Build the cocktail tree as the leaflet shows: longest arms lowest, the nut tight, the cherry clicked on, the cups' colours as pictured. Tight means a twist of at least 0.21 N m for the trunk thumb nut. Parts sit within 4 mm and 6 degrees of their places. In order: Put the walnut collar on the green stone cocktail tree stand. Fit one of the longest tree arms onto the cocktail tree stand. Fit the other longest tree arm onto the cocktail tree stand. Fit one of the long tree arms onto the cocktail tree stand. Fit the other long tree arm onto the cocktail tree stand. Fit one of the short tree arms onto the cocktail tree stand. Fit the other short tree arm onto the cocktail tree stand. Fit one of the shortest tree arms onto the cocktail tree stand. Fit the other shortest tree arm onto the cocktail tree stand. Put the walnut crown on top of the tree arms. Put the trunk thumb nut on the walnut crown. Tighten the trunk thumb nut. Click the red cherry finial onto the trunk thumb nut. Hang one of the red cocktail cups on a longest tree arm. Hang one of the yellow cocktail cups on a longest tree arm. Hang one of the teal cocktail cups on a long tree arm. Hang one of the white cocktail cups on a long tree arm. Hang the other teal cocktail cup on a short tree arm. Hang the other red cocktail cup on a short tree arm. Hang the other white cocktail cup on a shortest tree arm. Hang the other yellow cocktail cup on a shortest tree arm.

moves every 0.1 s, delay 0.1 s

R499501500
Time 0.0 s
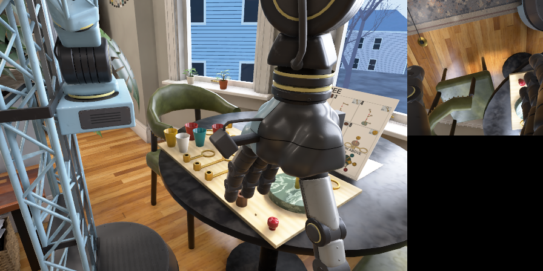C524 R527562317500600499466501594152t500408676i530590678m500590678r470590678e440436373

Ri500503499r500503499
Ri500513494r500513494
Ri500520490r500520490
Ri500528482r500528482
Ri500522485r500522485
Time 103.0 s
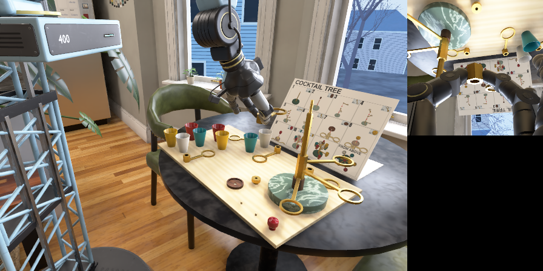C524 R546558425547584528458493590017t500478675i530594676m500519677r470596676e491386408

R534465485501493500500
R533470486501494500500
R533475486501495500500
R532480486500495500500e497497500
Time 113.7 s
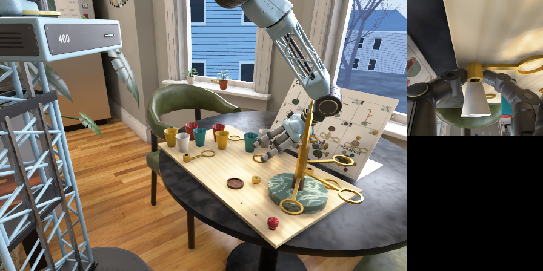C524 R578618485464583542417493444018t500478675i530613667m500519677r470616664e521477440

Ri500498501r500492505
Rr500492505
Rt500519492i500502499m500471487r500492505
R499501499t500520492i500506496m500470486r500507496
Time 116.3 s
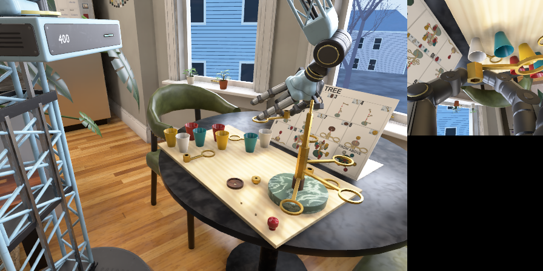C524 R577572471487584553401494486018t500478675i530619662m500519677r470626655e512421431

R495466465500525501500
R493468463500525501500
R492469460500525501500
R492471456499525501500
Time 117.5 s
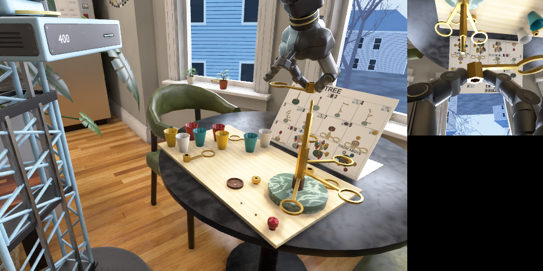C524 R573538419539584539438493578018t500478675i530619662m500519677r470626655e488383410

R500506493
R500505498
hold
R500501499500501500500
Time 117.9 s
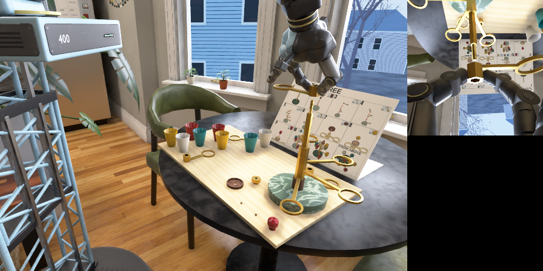C524 R573539415541584536444493582017t500478675i530619662m500519677r470626655e488384409

hold
hold
hold
hold
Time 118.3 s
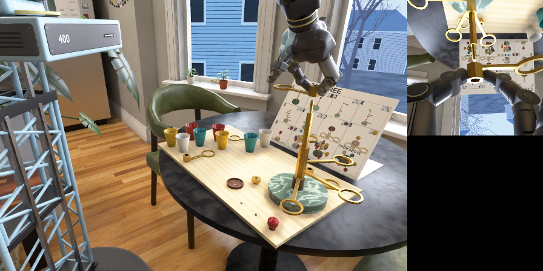C524 R573539415542584535444493583017t500478675i530619662m500519677r470626655e488383409

hold
R501502498
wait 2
R500501499
hold
R500502499
R500504499
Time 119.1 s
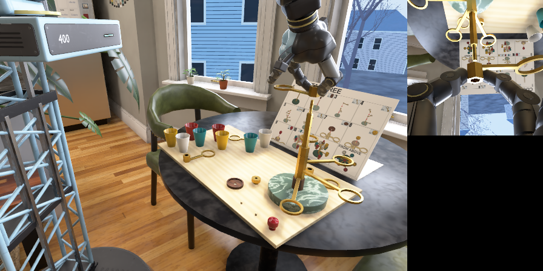C524 R573539415542584535444493583017t500478675i530619662m500519677r470626655e488384409

R500509499500499499500
R500514500
R501518499501499500500
R501520499
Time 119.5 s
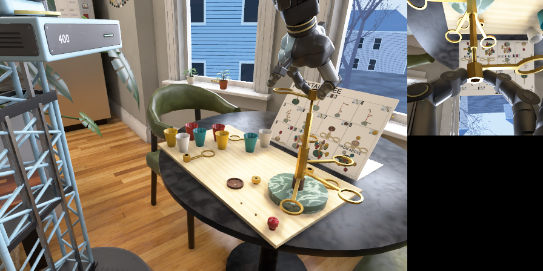C524 R573543415542583536443493582017t500478675i530619662m500519677r470626655e492387409

R500520498
R499519498
R500516498
R500514499
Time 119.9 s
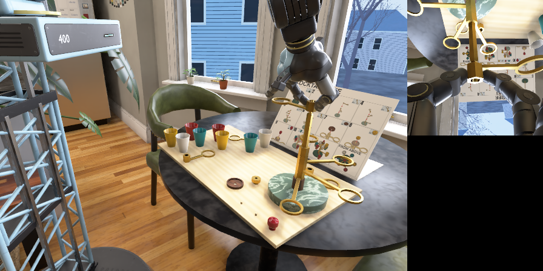C524 R573550415542583537443492582018t500478675i530619662m500519677r470626655e496391408

R500513499
R500514499
R501519499
R501526499
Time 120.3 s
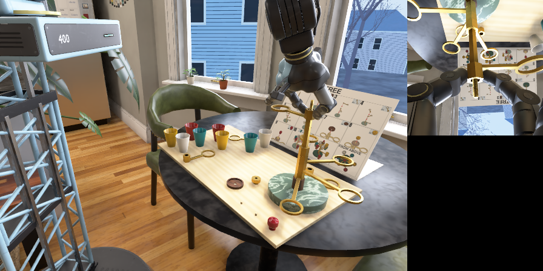C524 R572556415542583537443492582017t500478675i530619662m500519677r470626655e499395408

R501532499
R501536499
R500533499
R500526499
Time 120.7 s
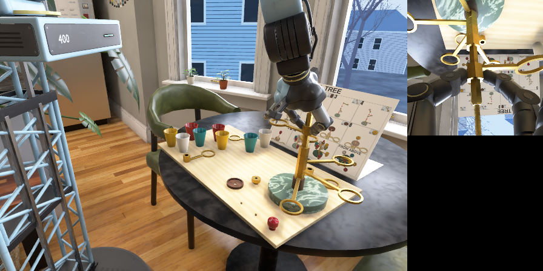C524 R573570415541583537443492582017t500478675i530619662m500519677r470626655e508408408

R500518499
R500511499
R500506499
hold
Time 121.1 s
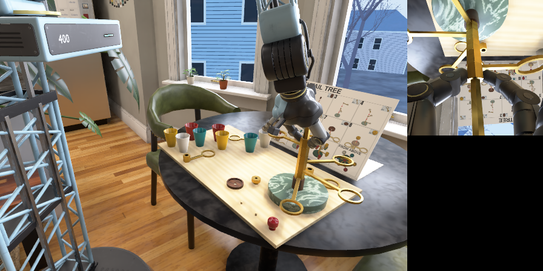C524 R573576415541583537443492582017t500478675i530619662m500519677r470626655e510412408

hold
Rt500510496m500484494
Rt500499500m500499500
Rm500501500
hold
Rt500500499m500501500
Rt500499500m500501500
Rt500495500m500506501
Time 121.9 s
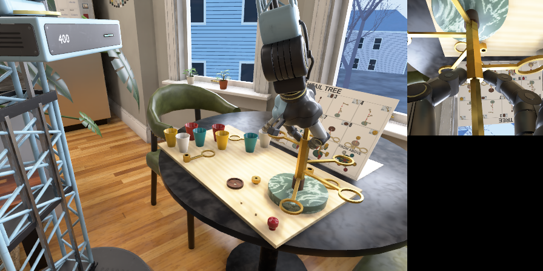C524 R572577415542583537443492582021t500476675i530619662m500521677r470626655e510412409

R501502498t500493500i500503497m500509501r500499501
Rt500492501i500505496m500511502
Rt500496501m500510502
Rm500509502r500499501
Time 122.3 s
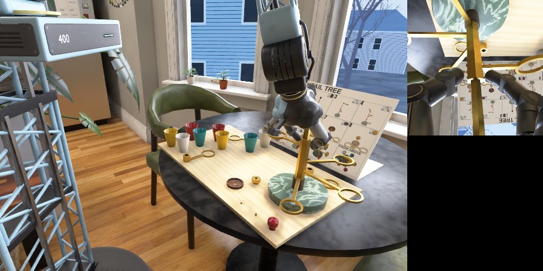C524 R573577415541583537443492582034t500469675i530619662m500527677r470626656e511412408

Ri500505496
hold
hold
R498498497
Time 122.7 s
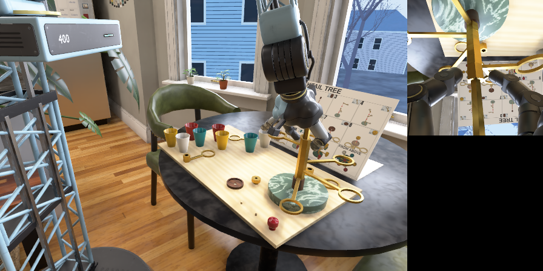C524 R573577415541583537443492582040t500468676i530624657m500532678r470625657e511412408

R494493496m500502501
R484488494499502500500m500498500
R474487496499504500500m500496500
R465495506499509501500m500495499
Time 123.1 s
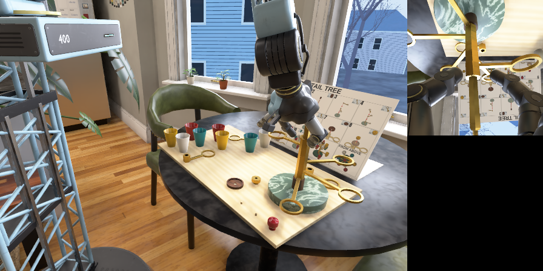C524 R566572413543583535445493583041t500468676i530625657m500532679r470625657e507406409

R459506517498514503500
R458513526497517504500e490497570
R458516530497519505500e489503580
R458518531497520505500e486507584
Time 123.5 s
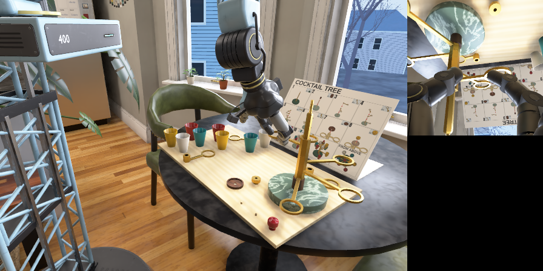C524 R550575421545586524463493593037t500469676i530625657m500529678r470625657e504404420

R459519532497520506500e481509587
R458520533498521507500
R458520535498522508500
R457521535499523508500
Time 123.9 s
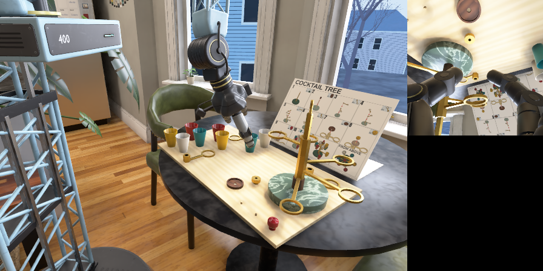C524 R530584436541591506498494600037t500469676i530625657m500529678r470625657e497408451

R457521535499524509500
R458521535500525510500
R459521535502526512500
R459521534504528513500
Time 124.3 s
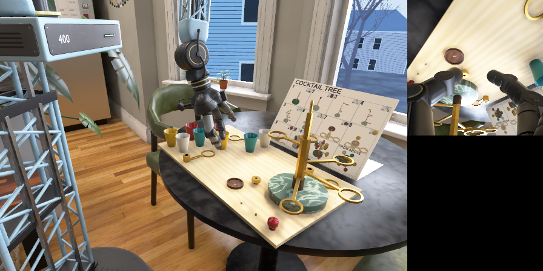C524 R512591449530595494531496595037t500469676i530625657m500529678r470625657e490411466

R459521533506530513500
R460520533507530513500
R462519530508529512500
R470515523508524509500
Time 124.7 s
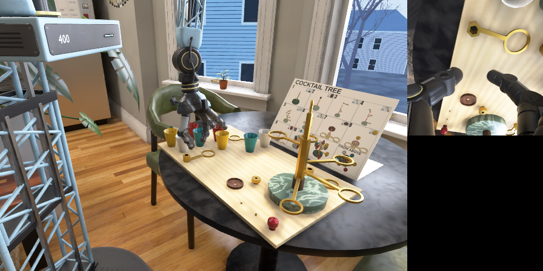C524 R494600464509599493569499572037t500469676i530625657m500529678r470625657e490414469

R480511515507517506500
R490506507505509504500
R497504501
hold
